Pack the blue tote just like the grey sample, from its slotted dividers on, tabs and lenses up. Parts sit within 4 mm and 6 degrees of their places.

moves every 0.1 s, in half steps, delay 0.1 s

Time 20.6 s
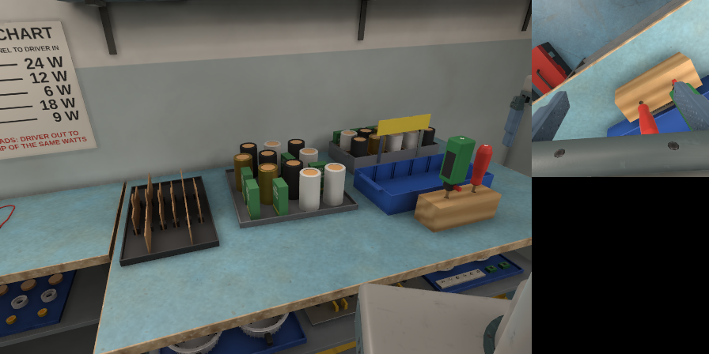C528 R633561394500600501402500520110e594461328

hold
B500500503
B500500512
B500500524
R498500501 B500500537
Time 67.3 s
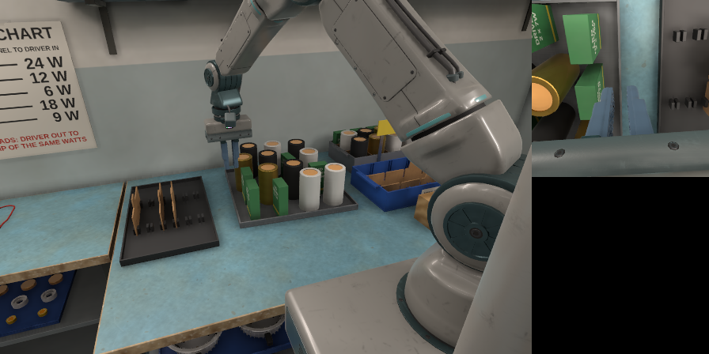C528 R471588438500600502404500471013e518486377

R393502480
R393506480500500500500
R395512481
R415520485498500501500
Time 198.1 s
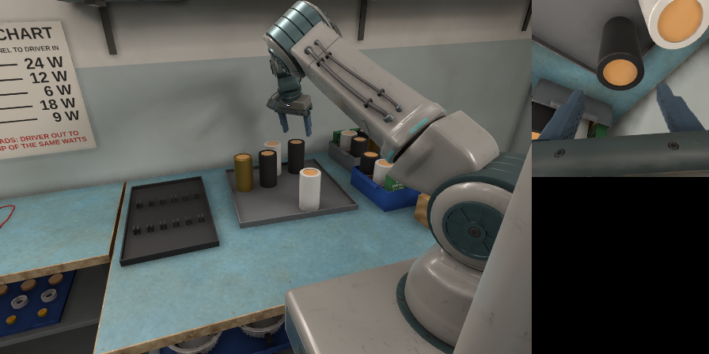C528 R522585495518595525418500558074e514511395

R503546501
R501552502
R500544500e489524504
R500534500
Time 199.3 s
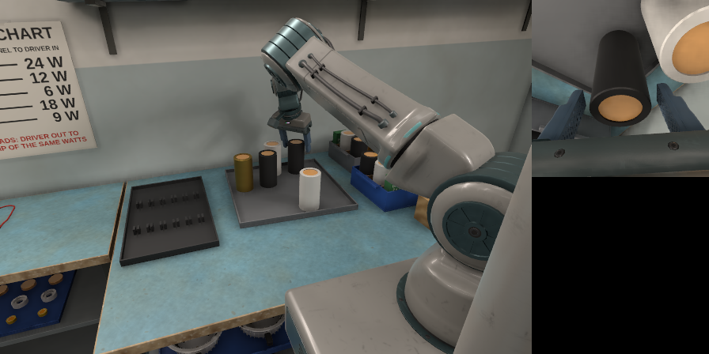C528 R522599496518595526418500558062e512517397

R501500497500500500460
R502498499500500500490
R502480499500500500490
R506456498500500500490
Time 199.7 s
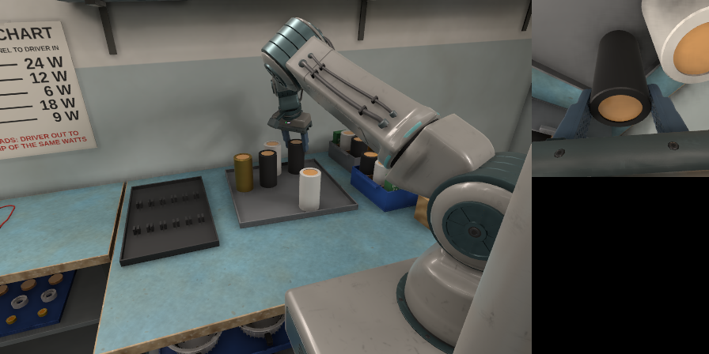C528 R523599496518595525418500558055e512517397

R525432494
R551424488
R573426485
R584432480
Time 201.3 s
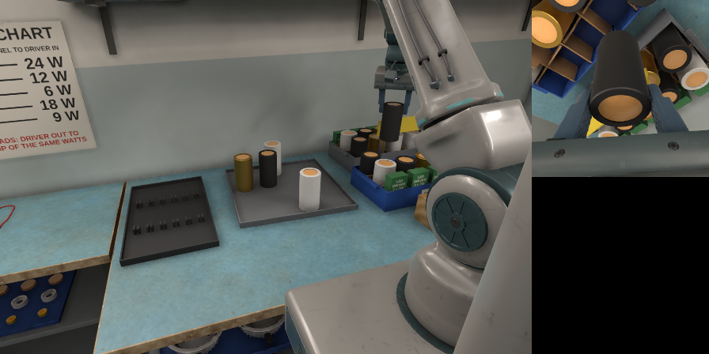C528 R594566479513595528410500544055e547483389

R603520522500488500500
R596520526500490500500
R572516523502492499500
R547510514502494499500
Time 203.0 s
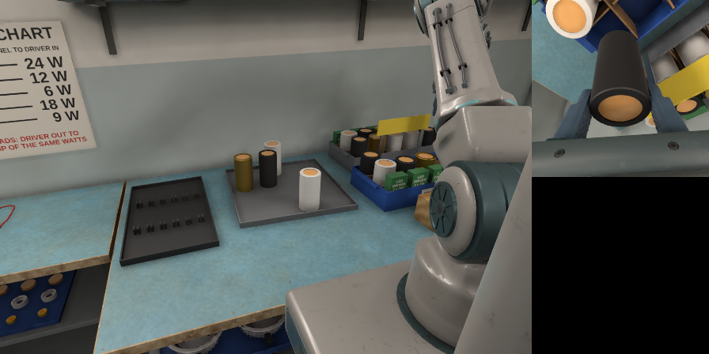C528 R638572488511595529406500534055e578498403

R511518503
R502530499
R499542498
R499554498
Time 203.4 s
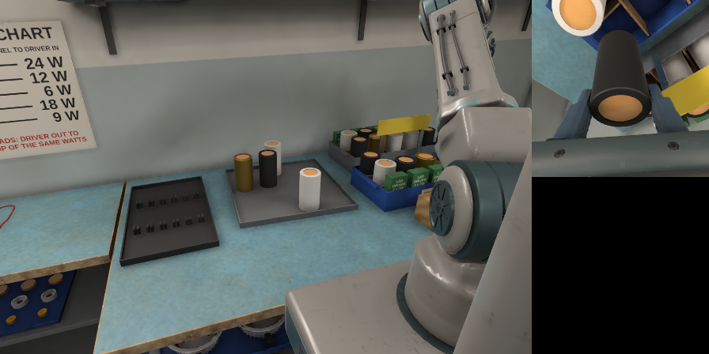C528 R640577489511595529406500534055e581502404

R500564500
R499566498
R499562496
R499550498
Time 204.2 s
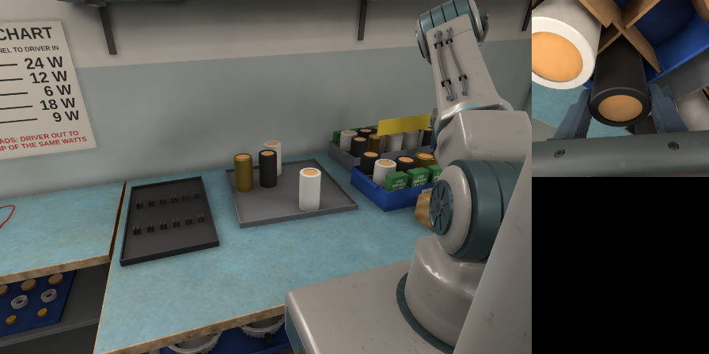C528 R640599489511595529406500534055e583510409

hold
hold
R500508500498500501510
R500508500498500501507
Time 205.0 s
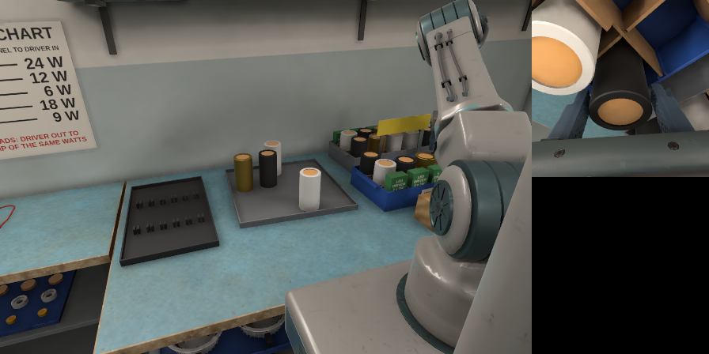C528 R640600489511595529406500534062e584511409

R500450500e487480494
R498420501
R492402501500500500512
R472404503500502500500
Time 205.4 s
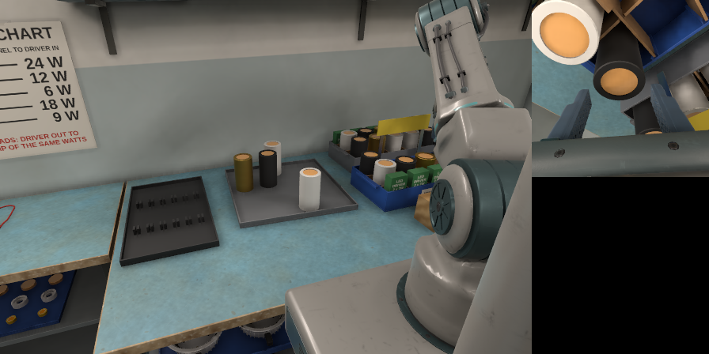C528 R640587489511595529406500534062e582507407

R446418502
R419444503498504501500
R401468504496508501500
R392488505496508501500
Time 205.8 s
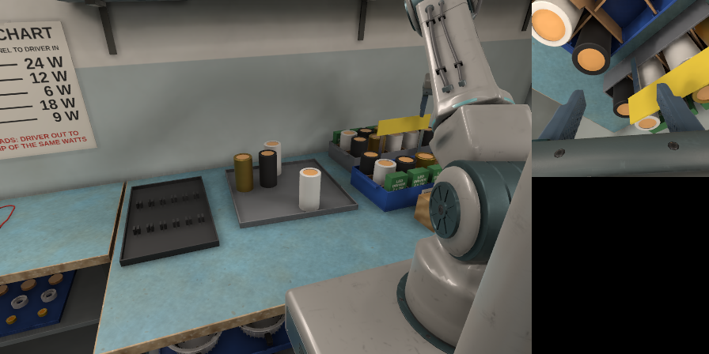C528 R626572489511595528407500537074e573497403

R390500504498508501500
R392502503498510501500e424492491
R392504503498510501500
R390506504496510501500
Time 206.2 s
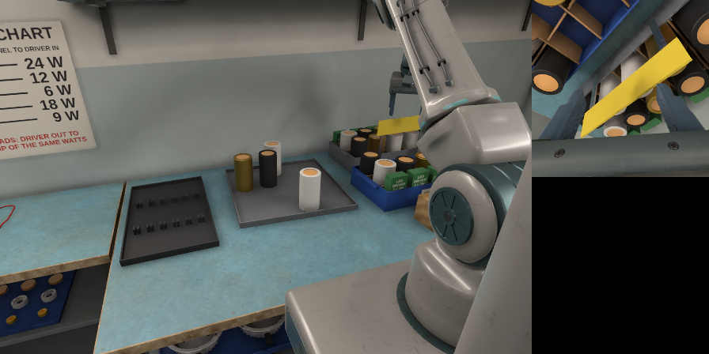C528 R603572490512596526410500543074e558493400

R392504503496510501500
R390504504498510501500
R390506504498512501500
R390504504496512501500
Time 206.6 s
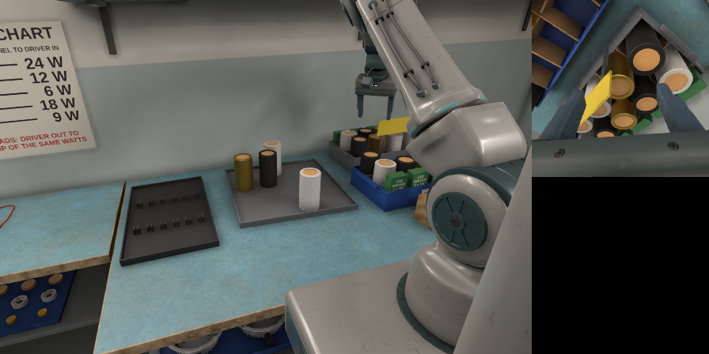C528 R579573491513596523413500550074e543494398

R392504503496510501500e441520492
R392504503499510503500e443522491
R390504504499510503500
R390504504499510503500
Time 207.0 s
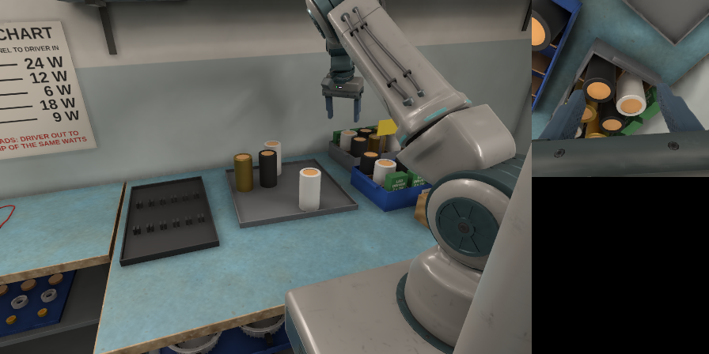C528 R555574491514597520418500557074e531498396

R390506504498510501500
R390506504496510501500
R392506503497510503500
R392508503499508503500
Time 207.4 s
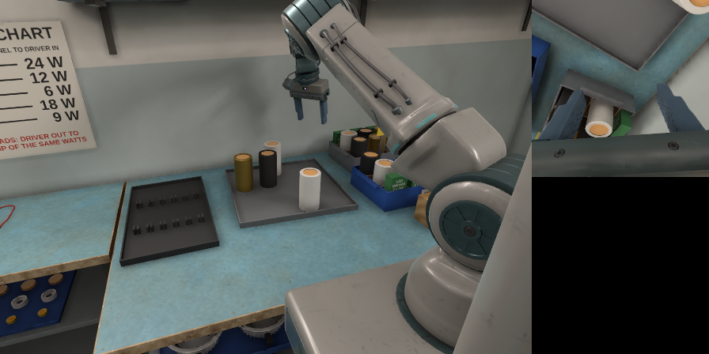C528 R531575492515597517423501563074e521504396

R394514502499508503500
R398528503499506503500
R413542503499506503500
R441544500
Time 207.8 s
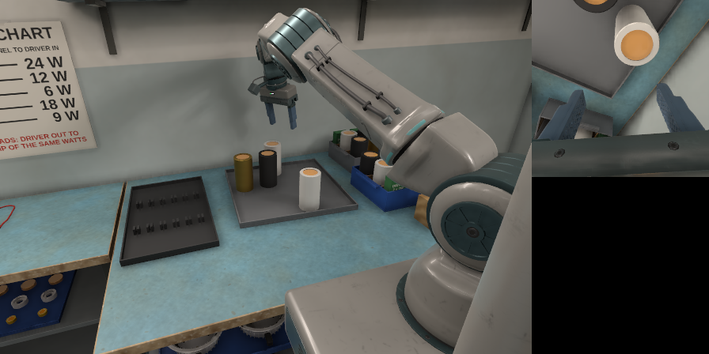C528 R508579493514598515426500568074e515513397

R473540500
R494522500
R500508500
hold
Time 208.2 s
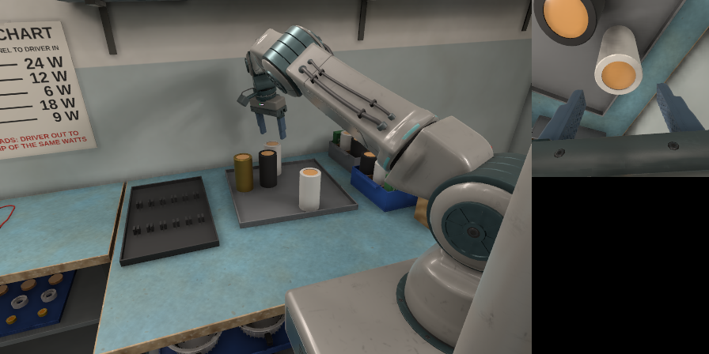C528 R503586493514598515427500569074e512520399

hold
R500514500
R499530498
R501544496e486514494
R501546497
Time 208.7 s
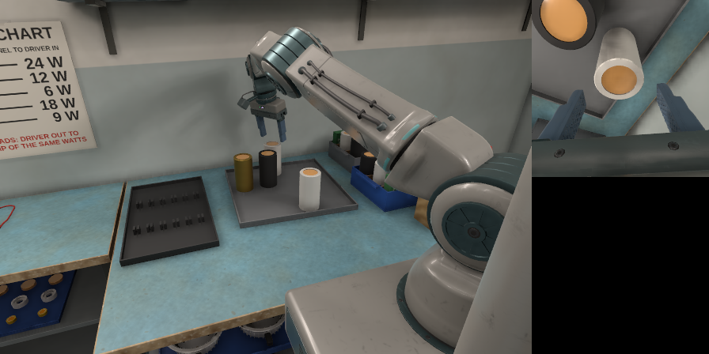C528 R503589493514598515427500569074e512521399

R500542500
R500532500
R500518500
hold
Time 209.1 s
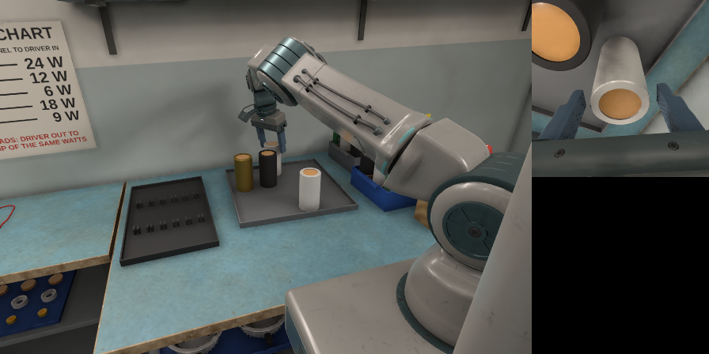C528 R503598492514598515427500568074e510524399

hold
R502500499502500499460
R502500499502500499460
R500500500500500500460
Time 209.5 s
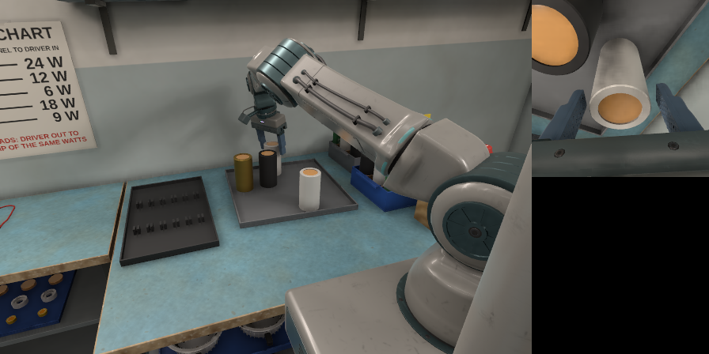C528 R503599492514598515427500568059e509525399

R500500500500500500490
R500496500500500500490
R500478500500500500490
R504458501
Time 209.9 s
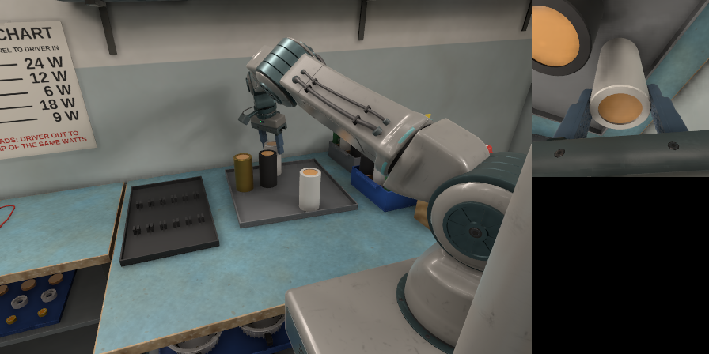C528 R502599492514598515427500568055e509524399

R527442498501498502500
R551438494500494500500
R577446490500492500500
R591456488500490500500
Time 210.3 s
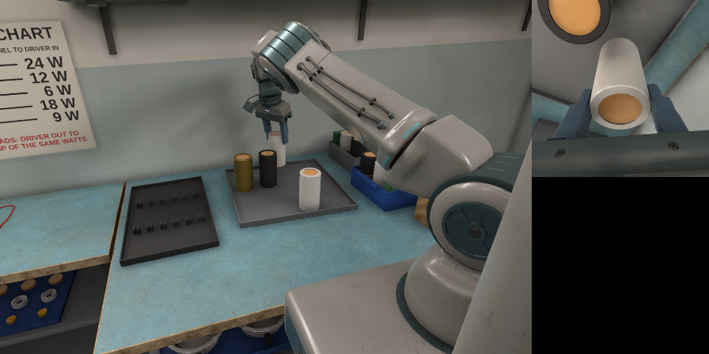C528 R508589492513598516426499567055e512517397

R598464485500488500500e529444485
R600466485500486500500
R600470485499484498500
R603470486499484498500
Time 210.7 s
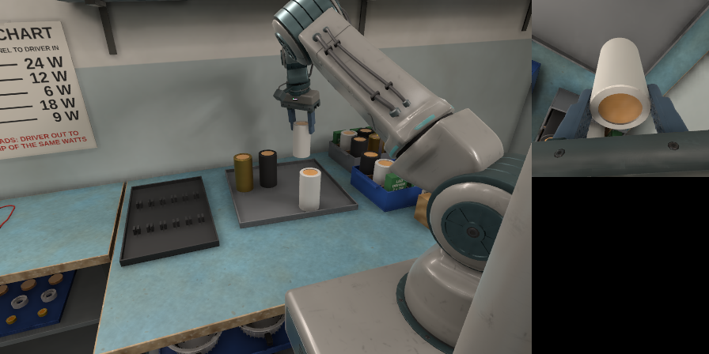C528 R529581489512598517420499560055e518504394

R603470486500484500500
R600470485498484501500
R600470485500482500500
R601472487500482500500
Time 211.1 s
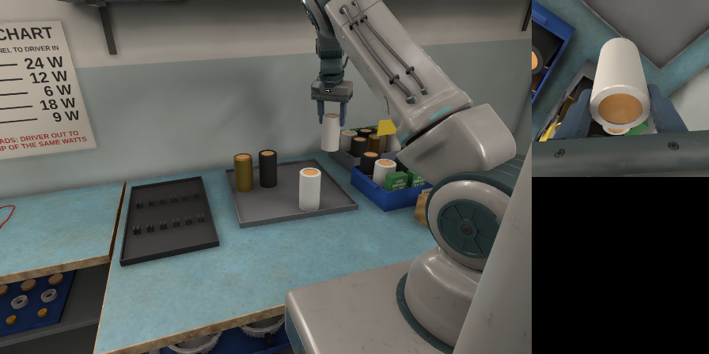C528 R551575486510598518413500549055e529494392

R603470486500484500500e550474499
R601470487500484500500
R598472485499484498500
R600472485499484498500
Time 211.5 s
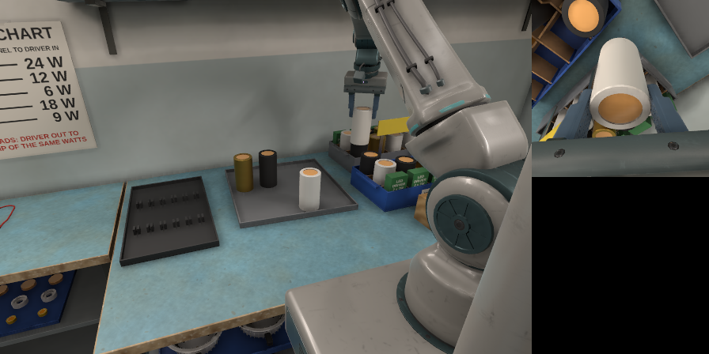C528 R573569483507598519407499537055e541488392

R602476484500486500500
R603480486500486500500
R594496487500488500500
R580514487500492500500
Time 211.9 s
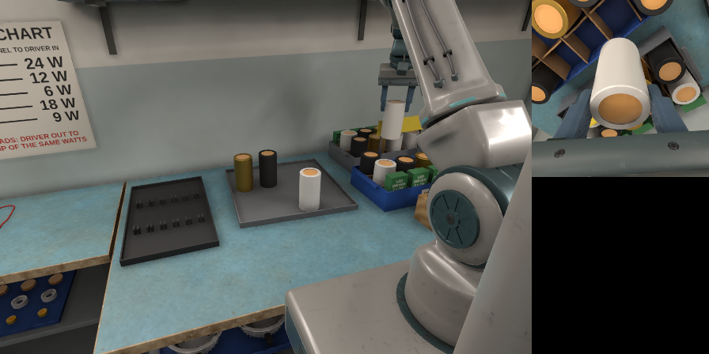C528 R595564480506598520404500526055e554485392

R550526492500496500500
R523528495500498500500
R508518498
hold
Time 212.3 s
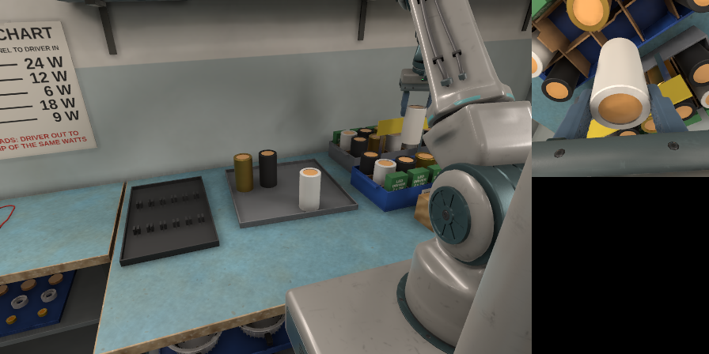C528 R607569478505598520402500522055e561486394

R500498500
hold
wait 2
R497510497
R494524496501500497500
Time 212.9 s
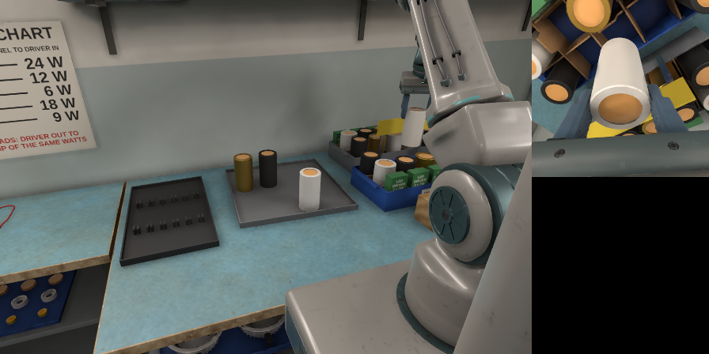C528 R607570478505598520402500522055e561487395

R496538495e488510510
R499550496
R499562498
R502566499
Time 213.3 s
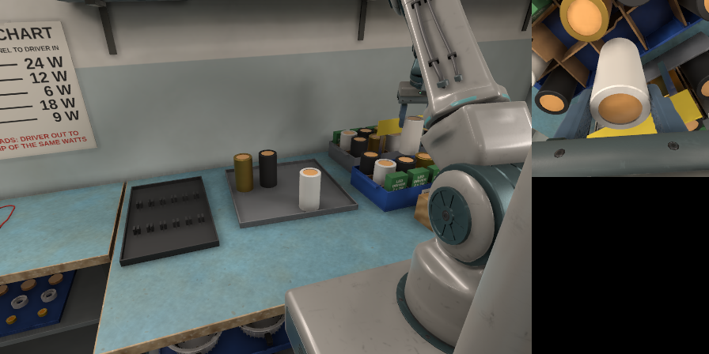C528 R606578477506598521402501522055e560489397

R502566499
R500562500
R499548498
R499534498
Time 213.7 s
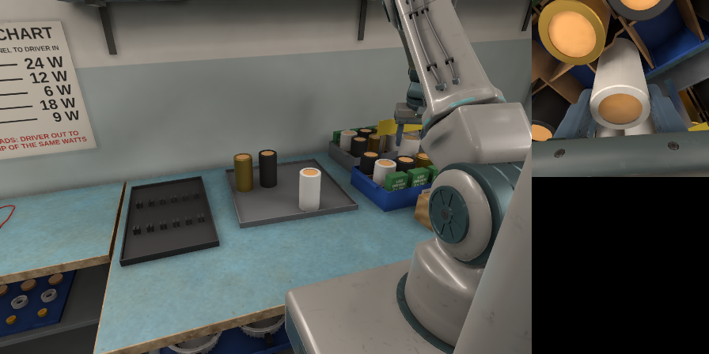C528 R607593477506598521402501522055e561494401

R499522498
R502516499
R502508499
hold
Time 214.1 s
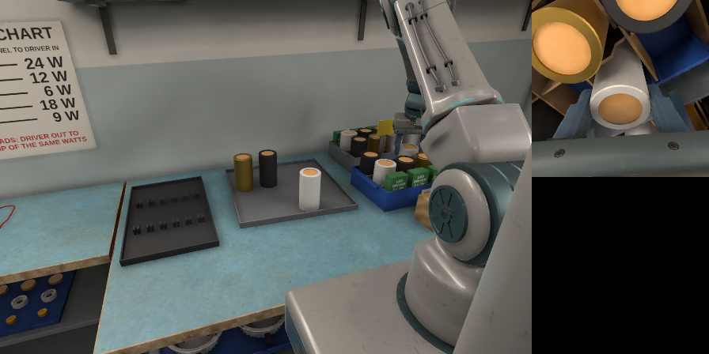C528 R607599477506598521402501522055e562497403

hold
R499500498500500500510
R499500498500500500507
hold
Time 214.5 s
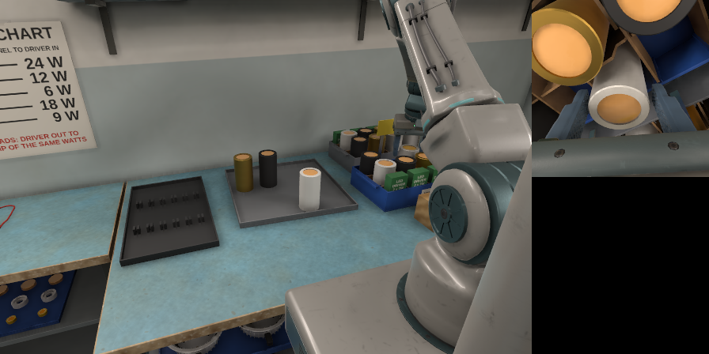C528 R607600477506598521402501522062e562497403

hold
R500488500
R500466500
R498444501
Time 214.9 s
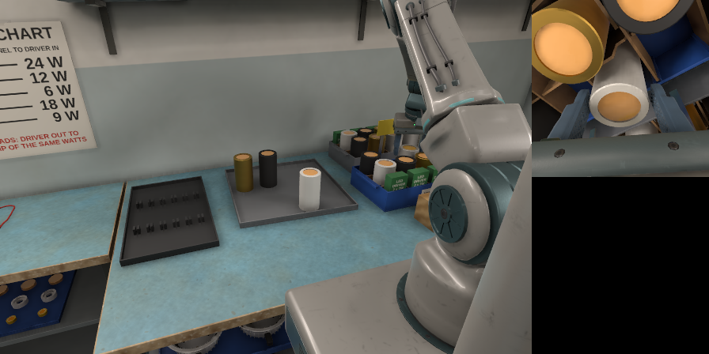C528 R607598477506598521402501522062e562496403

R496432501
R479436500500500500513
R451450497500502500500e461476477
R423470495498504501500
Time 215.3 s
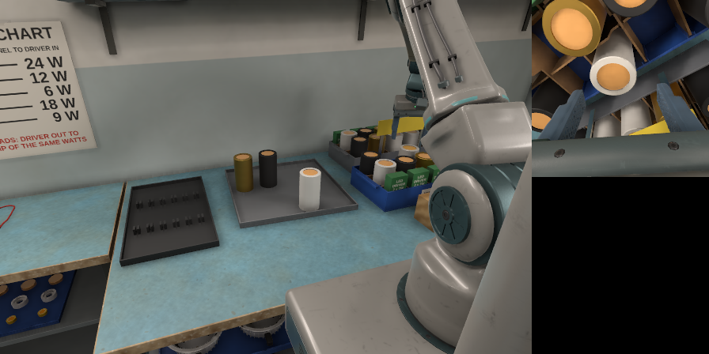C528 R604584477506598521403501522075e560491398

R403486493498504501500
R397496493500506500500
R394500492500506500500
R393504492500506500500
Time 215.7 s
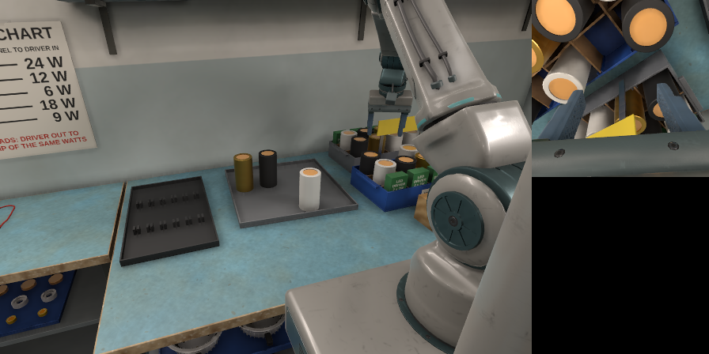C528 R583582476506598521404501526075e548487393

R395504494500506500500
R395502494500506500500e436504478
R394504492500508500500
R394504492500508500500
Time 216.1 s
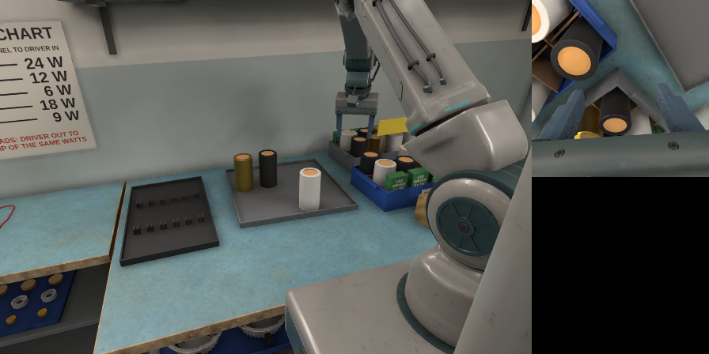C528 R560582474507598520405500531075e535486388

R397504493500508500500
R395504494500508500500
R393506492500506500500
R394504492500506500500
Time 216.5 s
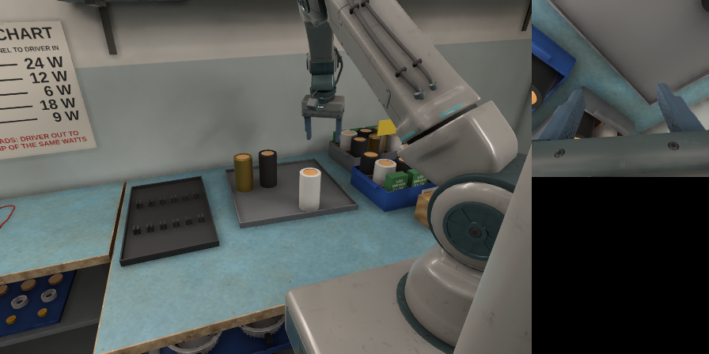C528 R537583472508598520407501537075e523488383

R397504493500508500500
R395504494501508502500e448528483
R394504492499506503500e448530483
R394504492498506501500e453532486
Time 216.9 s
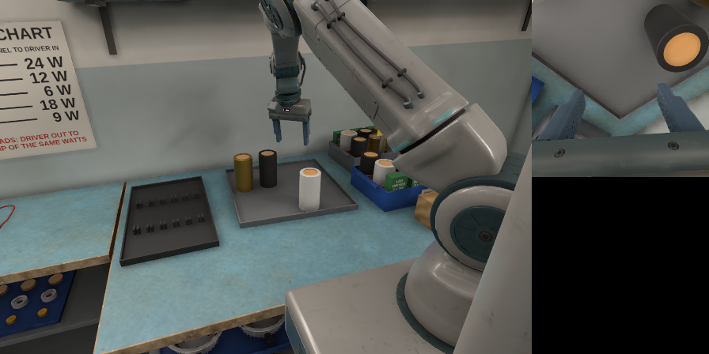C528 R514584471509598519409500542075e511493379

R394504492500506500500
R394506492500506500500
R397504493501504502500
R414504494501504502500
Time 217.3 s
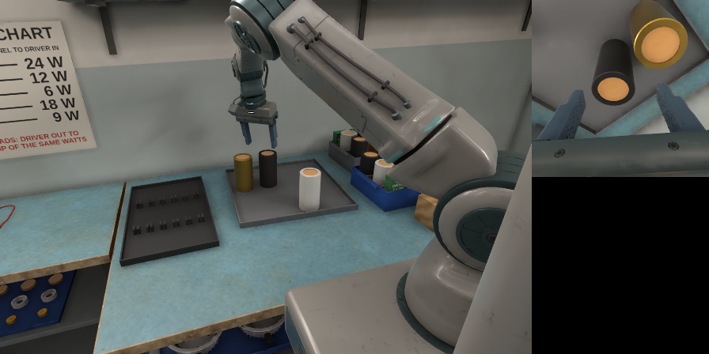C528 R491585469510598518411501546075e502501377

R437504495
R465502496
R487500500
R498500501
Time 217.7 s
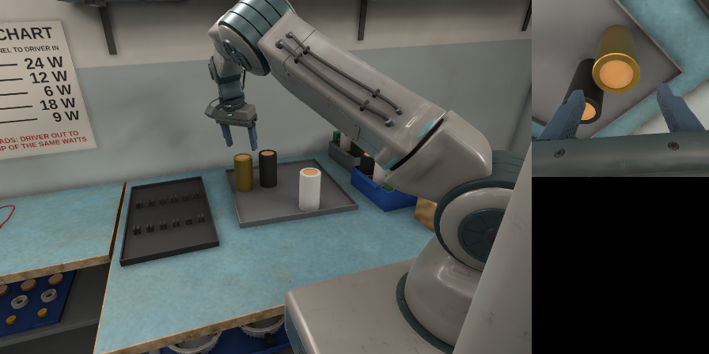C528 R479586468510598518412500547075e497506376

hold
hold
R503512497
R505528496
R504544494
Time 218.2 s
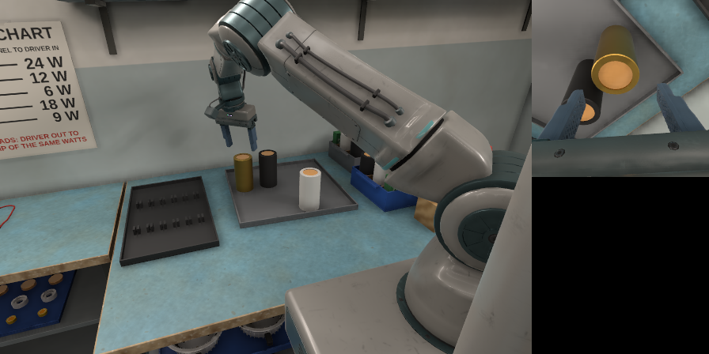C528 R479588468510598518412500547075e497507376

R503550497
R501546497
R502534499e490520501
R502518499
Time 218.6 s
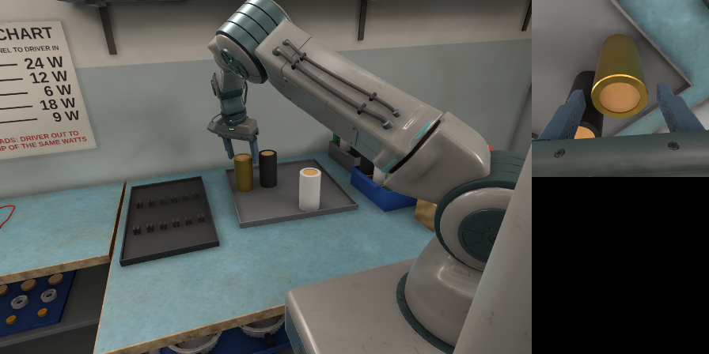C528 R480597467510598518412500547075e496510377

R500506500
R500502500
hold
R500500500500500500460
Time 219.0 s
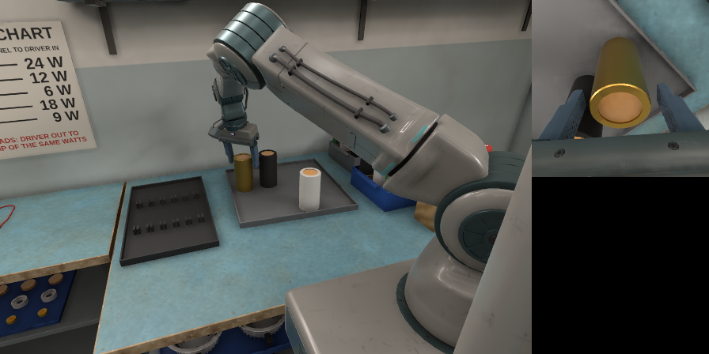C528 R480599467510598518412500547075e495512377

R500498500500500500460
R500498500500500500460
R500500500500500500490
R500496500500500500490
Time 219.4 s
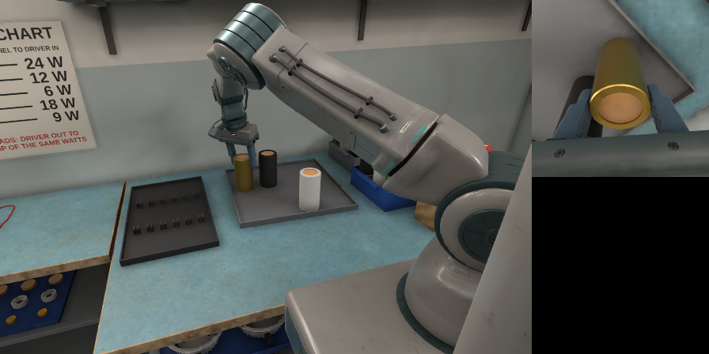C528 R480599467510598518412500547055e495512377

R500474500500500500490
R500446500
R500414500
R500396500
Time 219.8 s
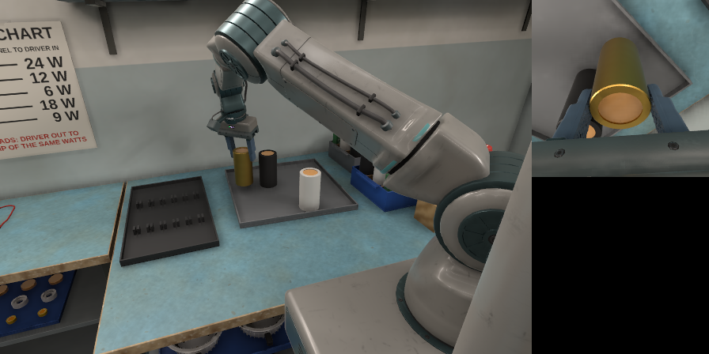C528 R480592467510598518412500547055e496509376

R500394500
R504406501
R531430505
R561452508
